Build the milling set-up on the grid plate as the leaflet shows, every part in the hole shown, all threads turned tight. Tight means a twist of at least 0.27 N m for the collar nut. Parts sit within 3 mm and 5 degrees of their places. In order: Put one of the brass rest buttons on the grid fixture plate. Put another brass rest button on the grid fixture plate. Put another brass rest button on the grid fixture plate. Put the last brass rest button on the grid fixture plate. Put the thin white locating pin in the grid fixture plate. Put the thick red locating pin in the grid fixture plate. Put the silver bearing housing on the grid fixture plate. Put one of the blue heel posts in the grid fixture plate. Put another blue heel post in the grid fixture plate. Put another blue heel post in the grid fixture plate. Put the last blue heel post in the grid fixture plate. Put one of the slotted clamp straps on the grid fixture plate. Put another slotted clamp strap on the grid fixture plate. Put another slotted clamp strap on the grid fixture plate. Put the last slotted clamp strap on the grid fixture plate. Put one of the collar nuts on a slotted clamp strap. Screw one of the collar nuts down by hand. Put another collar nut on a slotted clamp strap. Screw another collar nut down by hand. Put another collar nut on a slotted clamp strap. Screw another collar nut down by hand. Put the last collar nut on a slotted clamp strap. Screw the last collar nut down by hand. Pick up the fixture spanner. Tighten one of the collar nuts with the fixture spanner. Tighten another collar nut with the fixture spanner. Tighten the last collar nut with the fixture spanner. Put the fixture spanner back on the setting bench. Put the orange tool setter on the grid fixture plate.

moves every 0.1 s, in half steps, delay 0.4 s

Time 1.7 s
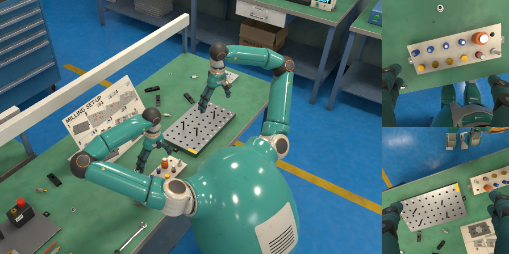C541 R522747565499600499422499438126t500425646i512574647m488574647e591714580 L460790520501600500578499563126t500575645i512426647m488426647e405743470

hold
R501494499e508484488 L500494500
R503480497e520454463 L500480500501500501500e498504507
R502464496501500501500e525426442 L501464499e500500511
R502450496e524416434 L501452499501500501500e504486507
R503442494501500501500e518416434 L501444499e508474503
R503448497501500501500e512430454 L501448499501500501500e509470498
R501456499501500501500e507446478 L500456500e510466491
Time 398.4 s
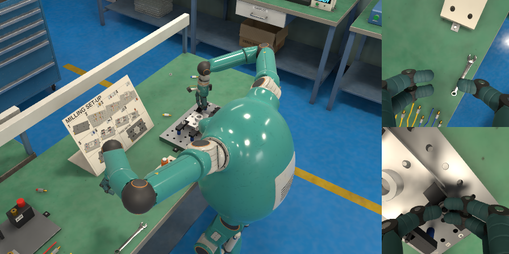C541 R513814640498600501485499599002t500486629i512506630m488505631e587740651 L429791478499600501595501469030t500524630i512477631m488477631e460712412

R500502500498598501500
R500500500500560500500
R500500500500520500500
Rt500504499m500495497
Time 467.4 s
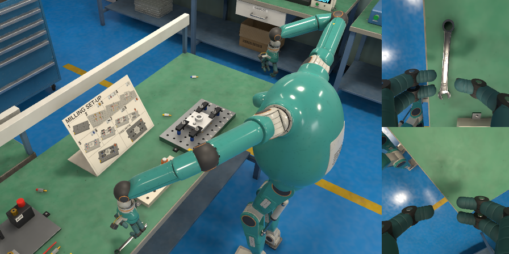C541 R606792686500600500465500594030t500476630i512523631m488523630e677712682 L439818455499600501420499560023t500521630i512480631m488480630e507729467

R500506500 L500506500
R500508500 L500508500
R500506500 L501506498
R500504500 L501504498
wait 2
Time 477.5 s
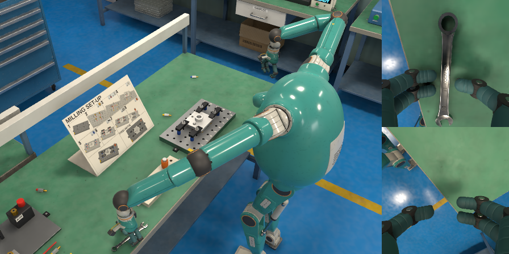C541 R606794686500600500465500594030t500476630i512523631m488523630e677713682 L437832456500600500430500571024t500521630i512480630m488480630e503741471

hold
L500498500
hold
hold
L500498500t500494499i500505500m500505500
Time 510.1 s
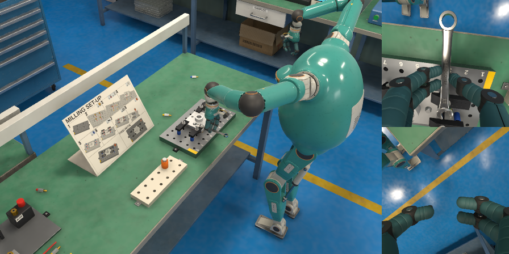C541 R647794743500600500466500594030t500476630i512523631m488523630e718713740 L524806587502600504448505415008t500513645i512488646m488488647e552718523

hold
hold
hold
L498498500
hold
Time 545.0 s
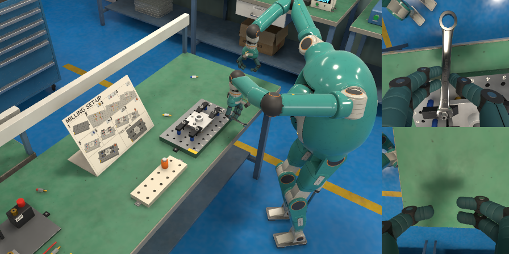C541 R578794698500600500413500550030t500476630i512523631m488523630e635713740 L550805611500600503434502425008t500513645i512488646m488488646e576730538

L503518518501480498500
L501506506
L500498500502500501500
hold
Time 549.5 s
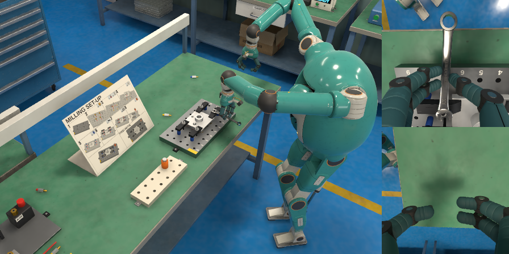C541 R578794698500600500413500550030t500476630i512523631m488523630e635713740 L542810617503600503434504425008t500513645i512488647m488487646e575736551

L488500493500518500500
L497500497500506500500
hold
hold
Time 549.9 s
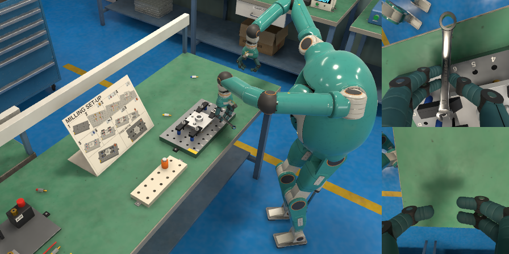C541 R578794698500600500413500550030t500476630i512523631m488523630e635713740 L539810614504600502417504445008t500513645i512487647m488488646e575737550

L493498497500512500500t500489495i500511495
L485498493500526500500
L482500493500530500500
L481500495500530500500
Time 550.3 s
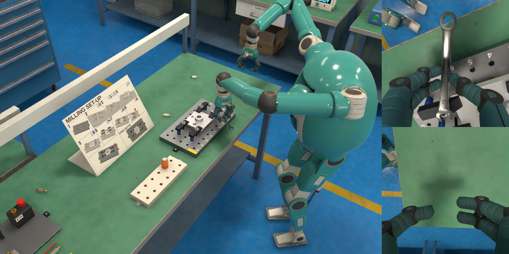C541 R578794698500600500413500550030t500476630i512523631m488523630e635713740 L538811613504600501413504450008t500513645i512487647m488488646e575737550

L481500495500532500500
L481500495500532500500
L480500496499530502500
L481500498499530502500
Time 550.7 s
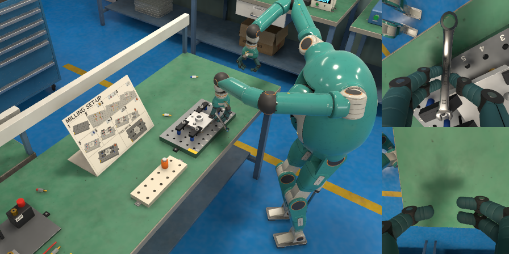C541 R578794698500600500413500550030t500476630i512523631m488523630e635713740 L535810612504600501406504467008t500513645i512488646m488488646e575738551

L480498499500532500500
L482498500500528500500
L489500501500516500500
L497500500499506502500
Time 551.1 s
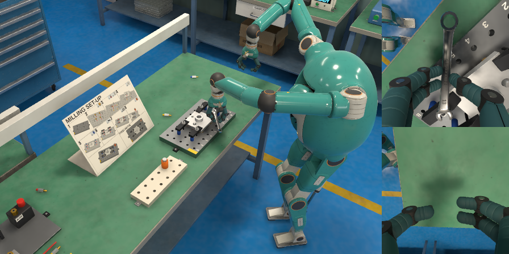C541 R578794698500600500413500550030t500476630i512523631m488523630e635713740 L530810611504600500401504490008t500513645i512488646m488488646e576739554

hold
L500500500500500500500
hold
hold
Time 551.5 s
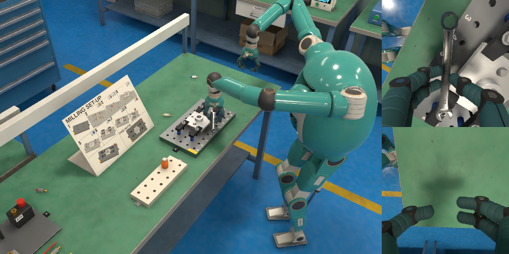C541 R578794698500600500413500550030t500476630i512523631m488523630e635713740 L527810611504600499400504507008t500513645i512488646m488488646e576740558

L490500502500514500500
L480500502500530500500
L478498505500536500500
L479498506500534500500
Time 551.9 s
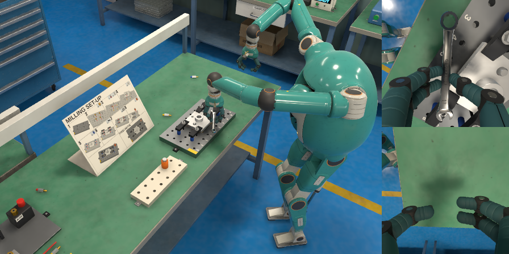C541 R578794698500600500413500550030t500476630i512523631m488523630e635713740 L527810611504600499400504507008t500514645i512488646m488488646e576740558

L488500506500520500500
hold
hold
L503500500499494502500
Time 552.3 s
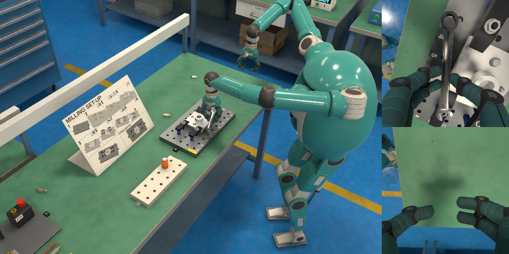C541 R578794698500600500413500550030t500476630i512523631m488523630e635713740 L523810611504600498404504529008t500514645i512488646m488488646e577741563

L507500498499490502500
L506500499500492500500
hold
L500500500
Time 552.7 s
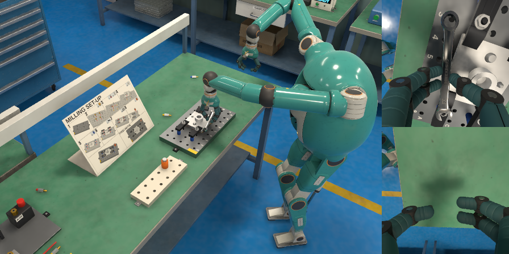C541 R578794698500600500413500550030t500476630i512523631m488523630e635713740 L522810612503600498406504533008t500514645i512488646m488488646e578741567

hold
hold
hold
L500498497
L499498494
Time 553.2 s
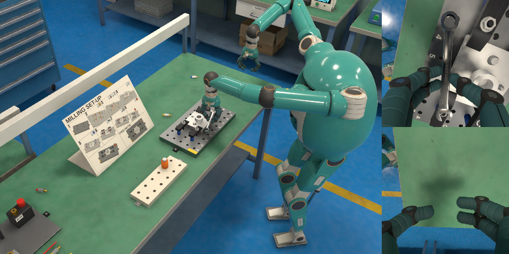C541 R578794698500600500413500550030t500476630i512523631m488523630e635713740 L523810611503600498404504529008t500514645i512488646m488488646e577741565

L499500492
L500500490
L500500490
L499498489
L500498487t500487494i500509496m500509497
L500500487
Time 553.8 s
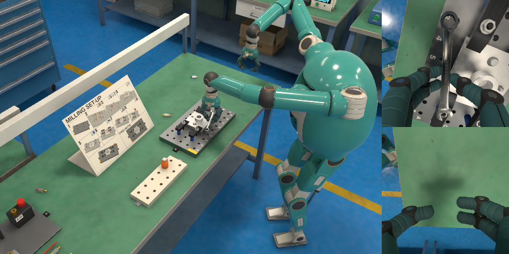C541 R578794698500600500413500550030t500476630i512523631m488523630e635713740 L523810611503600498404504529008t500514645i512488646m488488646e577741563

L500500490
L499498492
L501498493
hold
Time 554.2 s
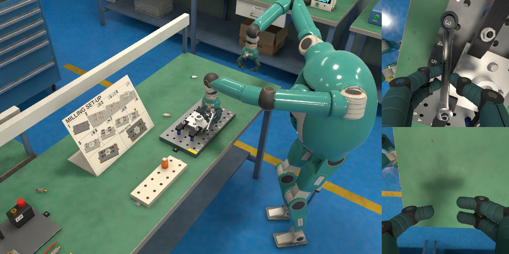C541 R578794698500600500413500550030t500476630i512523631m488523630e635713740 L523810608503600498404504529008t500513645i512488646m488488646e576740560

hold
hold
E492500
E469500
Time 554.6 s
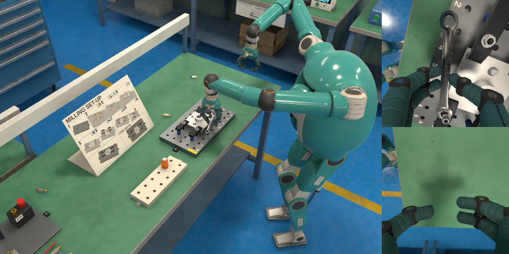C541 R578794698500600500413500550030t500476630i512523631m488523630e635713740 L523810606503600498404504529008t500513645i512488646m488487646e576740558

E436500
E404500
E383500
E379500
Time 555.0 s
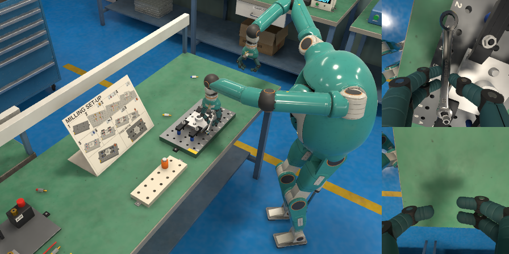C541 R578794698500600500413500550030t500476630i512523631m488523630e635713740 L523810606503600498404504529008t500513645i512488646m488487646e576740557

E391500
E420500
hold
hold
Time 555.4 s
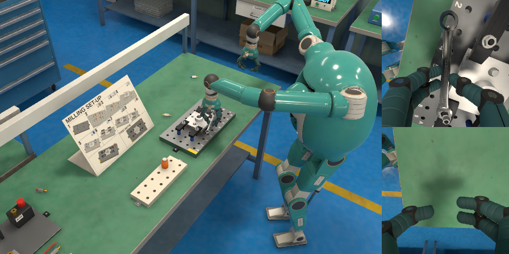C541 R578794698500600500413500550030t500476630i512523631m488523630e635713740 L523810606503600498404504529008t500513645i512488646m488487646e576740557

hold
hold
hold
hold
